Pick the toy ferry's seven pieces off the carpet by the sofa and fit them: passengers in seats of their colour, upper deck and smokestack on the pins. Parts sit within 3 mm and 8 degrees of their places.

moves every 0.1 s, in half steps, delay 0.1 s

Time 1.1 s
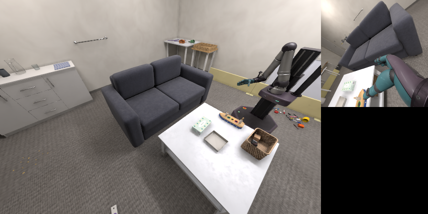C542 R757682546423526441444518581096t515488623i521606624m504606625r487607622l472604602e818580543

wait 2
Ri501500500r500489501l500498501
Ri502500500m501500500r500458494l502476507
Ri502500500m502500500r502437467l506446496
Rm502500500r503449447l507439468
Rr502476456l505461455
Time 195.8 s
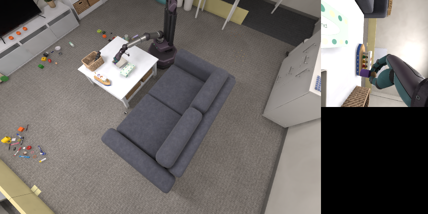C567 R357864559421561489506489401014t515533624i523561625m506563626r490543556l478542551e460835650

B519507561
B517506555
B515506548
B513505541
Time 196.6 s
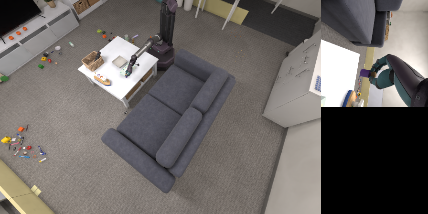C567 R398864514427561469531489406014t515533624i523561625m506563626r490543556l478542551e473835630

hold
hold
hold
R496534505
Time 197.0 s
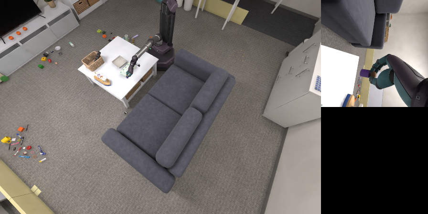C567 R399864513427561468532489406014t515533624i523561625m506563626r490543556l478542551e473835629

R492570506500502500500
R487608507
R487622507t500508498i500497499m500493497
R489622507501502503500
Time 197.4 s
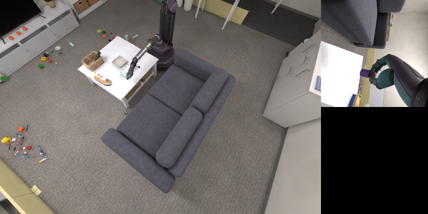C567 R397876513427561469531489406014t515533624i523561625m506563626r490543556l478542551e473836629

R492610506
R496586505
R497562503
R499534502
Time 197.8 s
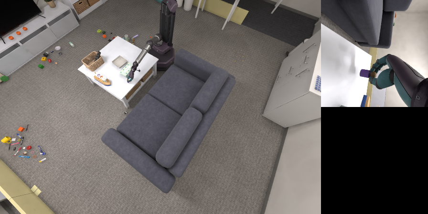C567 R396894514426560470530490405014t515533624i524560625m507563625r490543556l478542551e469840628

hold
hold
R501500503
hold
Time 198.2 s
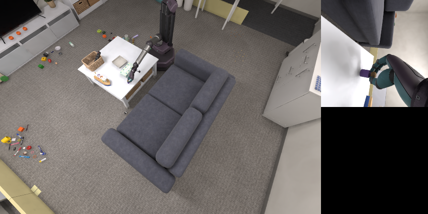C567 R396897514426560470530490405014t515533624i524560625m507563625r490543556l478542551e468841628

hold
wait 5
R501496504
hold
hold
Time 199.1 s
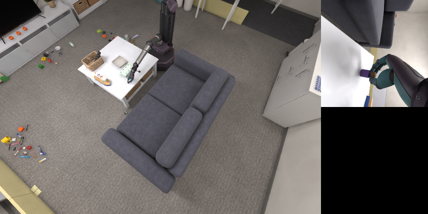C567 R396897514426560470530490405014t515533624i524560625m507563625r490543556l478542551e468841628

R499498502
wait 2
R499502502498500499500
R499506502t501507498m499495498
Rt500502500i500499500m500498500
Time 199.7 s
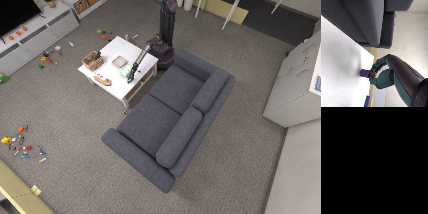C567 R396897514426560470531490405014t515533624i524560625m507563625r490543556l478542551e468841628

Rt500499500i500501500m500501500
Rt500497500i500503500m501503500
Rt500495500i500506500m500505500
Rt500494500i500507501m500505500r500498504l501498502
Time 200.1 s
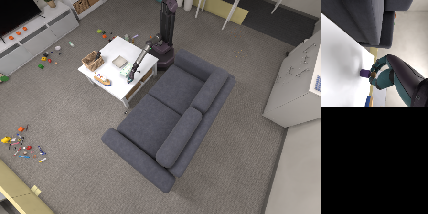C567 R396898514426560469530489405020t515529624i524563625m507566626r490543556l478542551e467841628

R501498503i500504501m500503500r500499504l500499503
Rt500498500r500498507l500499504
R501496503t500495500i500505500m500504500r500500504l500499503
R507488504t500493500i500507500m499506500r500500503l501498504
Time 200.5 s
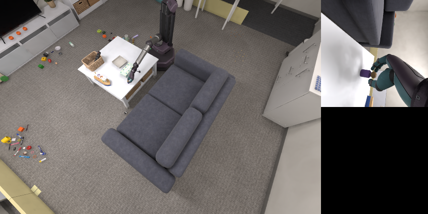C567 R396898514426560469530489405028t515525624i524568626m507569626r490541562l478541554e467841629

R515476507t500494500r500500502
R525458512r500500502l501499503
R531442516r500500502
R536432518r500500502
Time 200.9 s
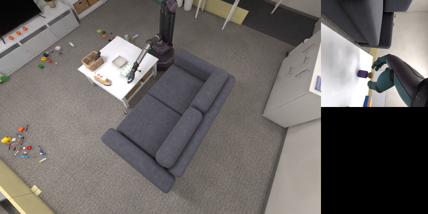C567 R399893516426560469530489405040t515519624i524574626m506575626r490541565l479539559e470836630

R536430518r500499501l500500501
R527448513
hold
hold
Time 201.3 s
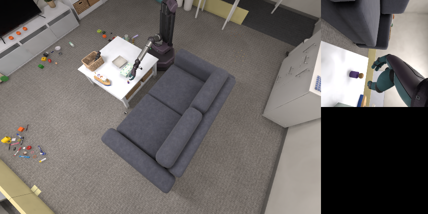C567 R404884518426560469531489405041t515519624i524574626m506575626r490540566l479539559e474829632

hold
R501496503
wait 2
R480494529495510494500
R458490560491520489500
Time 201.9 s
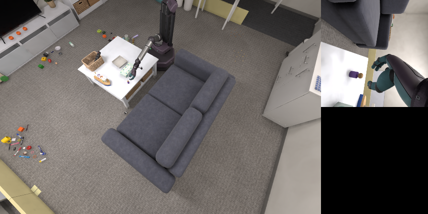C567 R404884518426560469530489405041t515519624i524574626m506575626r490540566l479539559e475828633

R438484591486530483500
R430482608485534483500
R430482616485536483500
R430482621483538482500
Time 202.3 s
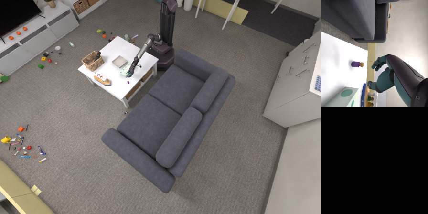C567 R396882530427564475516481403041t515519624i524575626m506575626r490540566l479539559e473821639

R434482624483540482500
R437482625483540482500e495452555
R443482627483540482500e497454556
R446482630482540484500e496456558
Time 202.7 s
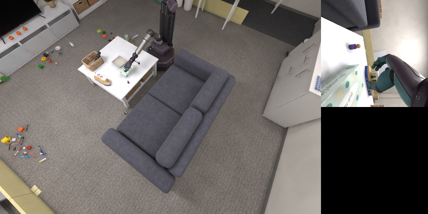C567 R385879550430570484493471405041t515519624i524575626m506575626r490540566l479539559e471812648

R450482631480540483500
R457482631480540485500
R460482632480542485500
R465482631480542485500
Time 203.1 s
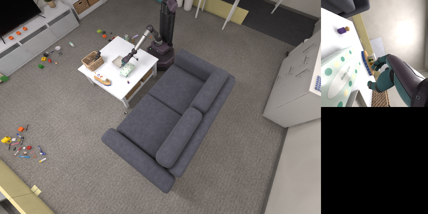C567 R376876574435575492466462414041t515519624i524575626m506575626r490540566l479539559e470803661

R469482631479542487500
R474482630479540487500
R480482630478542489500
R484482629476542488500
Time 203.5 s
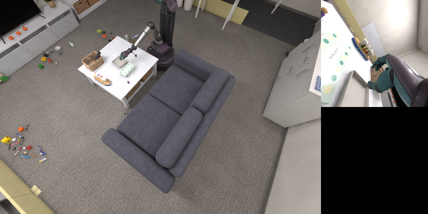C567 R371874595440580498444455430041t515519624i524575626m506575626r490540566l479539559e474798669

R489484627476542488500
R492484625476540488500
R499484623478540491500
R501482622478542491500
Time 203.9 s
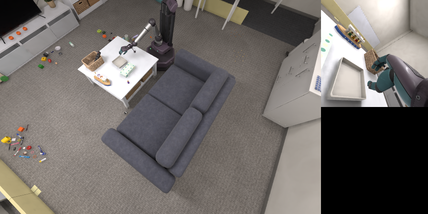C567 R369871613444583500429452449041t515519624i524575626m506575626r490540566l479539559e478795675

R508482620477542493500
R509482618477542493500
R515484612477540493500
R514484601479536493500
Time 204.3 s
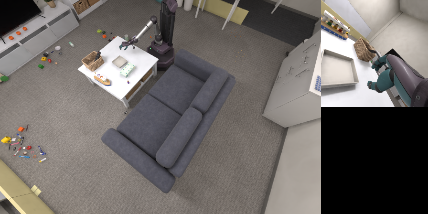C567 R370868633448585501417450474041t515519624i524575626m506575626r490540566l479539559e483791683

R513490571487526496500
hold
hold
hold
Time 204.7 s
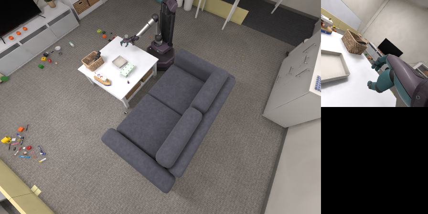C567 R372867647451587501413451493041t515519624i524575626m506575626r490540566l479539559e487789688

R499498502500500500500
hold
B498500498
B494499489
B486497477
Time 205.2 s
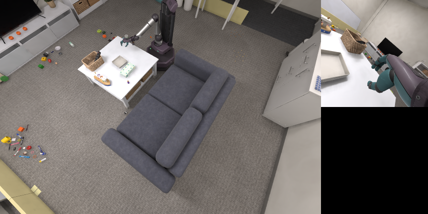C567 R372867648451587502413451494041t515519624i524575626m506575626r490540566l479539559e487789689

B478495463
B470494452
B464494442
R502500501 B459493433
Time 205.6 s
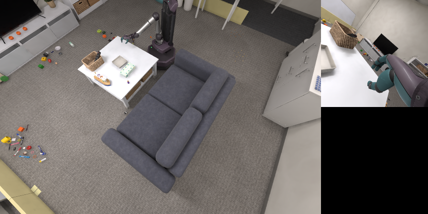C567 R371867667451587506413451502041t515519624i524575626m506575626r490540566l479539559e490789698

B455493426
B452492421
B451492419
B451492418
